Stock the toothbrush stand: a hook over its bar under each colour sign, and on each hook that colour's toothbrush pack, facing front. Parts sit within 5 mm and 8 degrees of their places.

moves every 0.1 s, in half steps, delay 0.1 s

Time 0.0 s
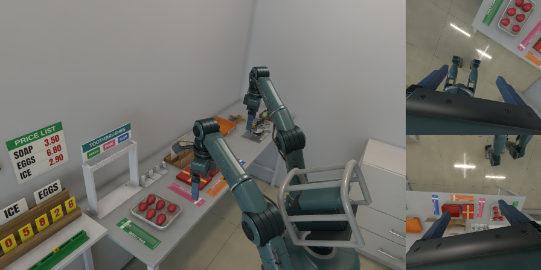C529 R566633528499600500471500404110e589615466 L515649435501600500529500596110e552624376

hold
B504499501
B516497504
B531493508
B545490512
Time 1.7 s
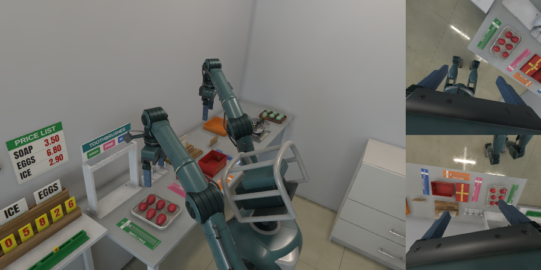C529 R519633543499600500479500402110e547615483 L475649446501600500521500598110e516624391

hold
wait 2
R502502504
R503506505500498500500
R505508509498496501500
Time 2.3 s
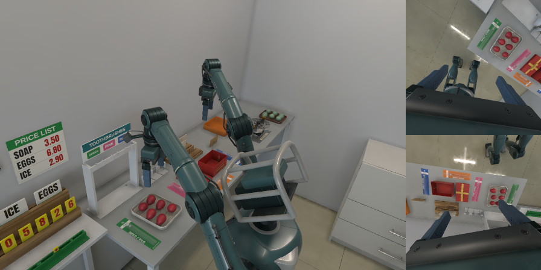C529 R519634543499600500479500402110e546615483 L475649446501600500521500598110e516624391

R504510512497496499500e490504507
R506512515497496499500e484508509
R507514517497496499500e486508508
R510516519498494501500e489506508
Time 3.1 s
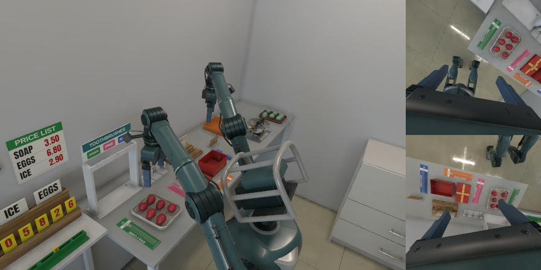C529 R523640550499600497487497401110e542617486 L475649446501600500521500598110e516624391

R520522528500490500500e482512517
R525522530500490500500e480516518
R529522532501488502500e478516519
R529520532503488501500e477518517
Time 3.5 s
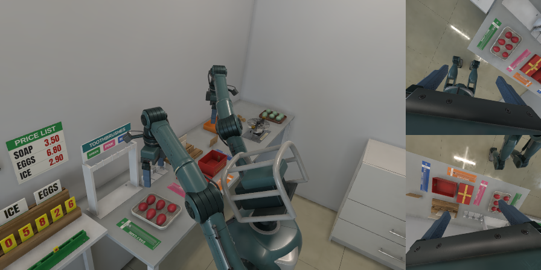C529 R527644556499600497495497400110e538620490 L475649446500600500521500598110e516624391

R531518533507488501500e475520518
R536516533509486500500e475522518
R540512533508484498500e476522519
R542510532510484497500e475524520
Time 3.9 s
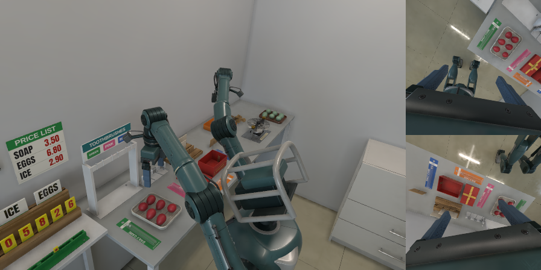C529 R534648563498600501505501400110e533624494 L475649446501600500521500598110e516624391

R542506532513482495500e473528521
R543500529517480493500e472530520
R546492527519480490500e474532519
R547486525522478486500e475534520
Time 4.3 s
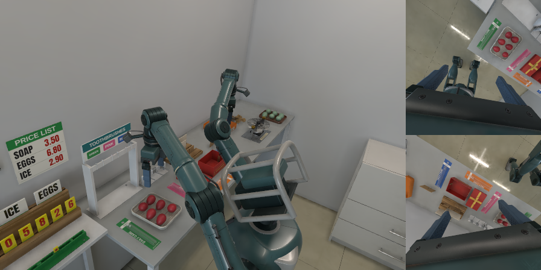C529 R543649570501599512519511402110e528629498 L475649446501600500521500598110e516624391

R545478521525474482500e473536521
R542470519525472480500e473536521
R540460515527472474500e475538520
R537452510528470467500e475542520
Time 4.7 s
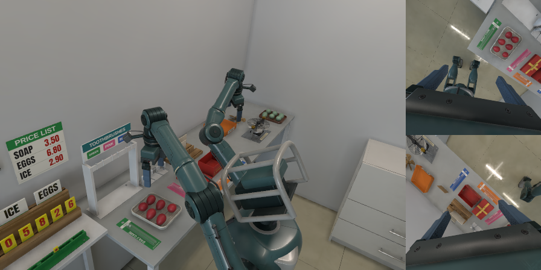C529 R553643574510595531539524411110e523637503 L475649446501600500521500598110e516624391

R530444505528468460500e475546520
R520434499529466453500e475548520
R509426491529466448500e477550521
R496420484527464440500e479552520
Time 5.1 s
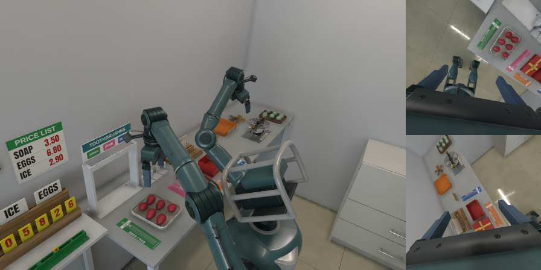C529 R558630574527580554566525429110e518646507 L475649446500600500521500598110e516624391

R481416476525464432500e481552519
R461414469523464424500e483554518
R443414460523466415500e484558520
R424418452520470410500e484562517
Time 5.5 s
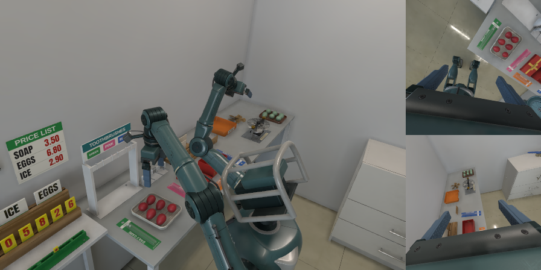C529 R553613569544549576588496452110e514656511 L475649446500600500521500598110e516624391

R404426445519472404500e490558519
R382436436518476397500e492562518
R364452432516482389500e493564517
R361466427516494385500e504562525
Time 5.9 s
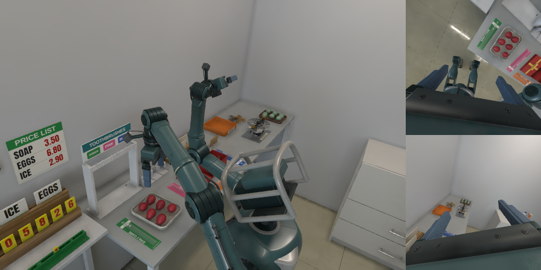C529 R530598556547503588572441464110e511669515 L475649446500600500521500598110e516624391

R391468427520520380500e519560540
R446456429529556385500e541548560
R494444429536590394500e567536578
R509446423539610409500e586524583
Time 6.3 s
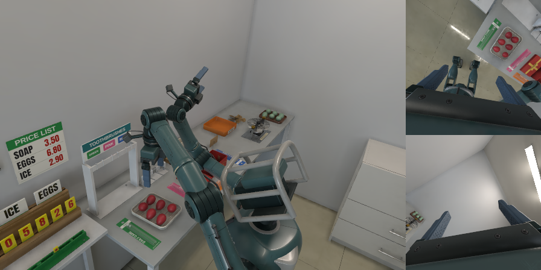C529 R511590541547449572494417445110e515681523 L475649446501600500521500598110e516624391

R491462419539620420500e591514576
R463486418540626426500e599512570
R432516428540632431500e604514562
R405546446540636435500e610510552
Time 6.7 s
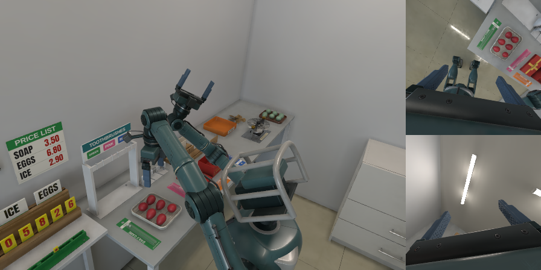C529 R506585524539408509413460472110e533686539 L475649446501600500521500598110e516624391

R386574470545636440500e612504544
R381592498548626442500e610502536
R391584525544602442500
R412554536530568445500
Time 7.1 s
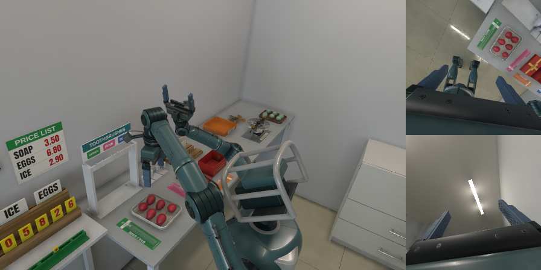C529 R482601520482408466415498553110e555687548 L475649446501600500521500598110e516624391

R437522534513540448500
R452504533499524451500
R463498533490516456500
R467504536486514457500
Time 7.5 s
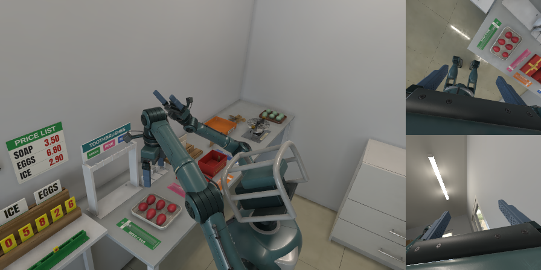C529 R469607528441425471436521574110e566685550 L475649446501600500521500598110e516624391

R465518537486516457500
R457538539487518455500
R446562538490520451500
R437586536492520447500
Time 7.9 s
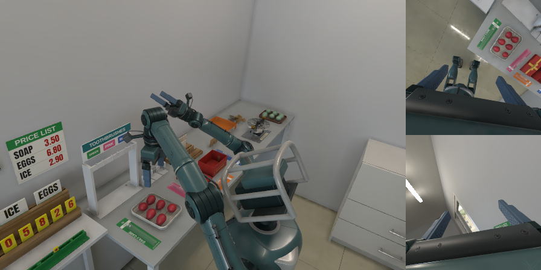C529 R460612535417446485456546577110e568684550 L475649446500600500521500598110e516624391

R432610534495522444500
R435628530498520442500
R443638526502518440500
R454642520505516441500e485494497
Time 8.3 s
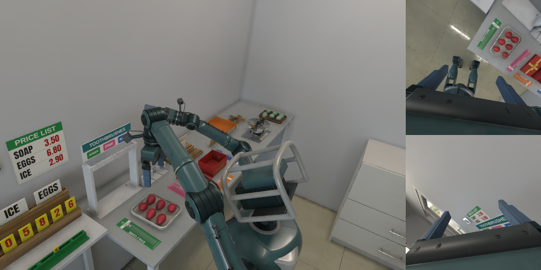C529 R447636542401483500490559580110e565684550 L475649446500600500521500598110e516624391

R468638517507514442500e487492498
R482634514507510442500e485492497
R495626512506508444500e487496498
R504618512508508448500e485496497
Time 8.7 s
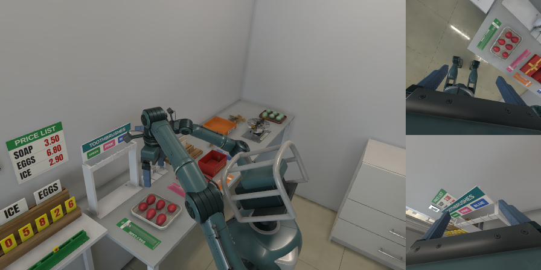C529 R441665545404525509521553582110e562683549 L475649446500600500521500598110e516624391

R512608510508506451500e485494497
R520600507507504453500
R527590508508504455500
R531582506509504457500
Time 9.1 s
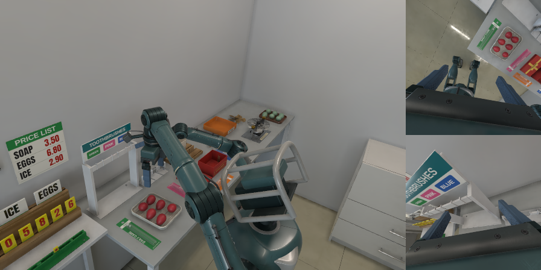C529 R444688547419556515541537584110e559682549 L475649446500600500521500598110e516624391

R531572506506502460500
R532562505505502463500e492494498
R535556506504502466500e492490498
R531544504505500470500e492492498
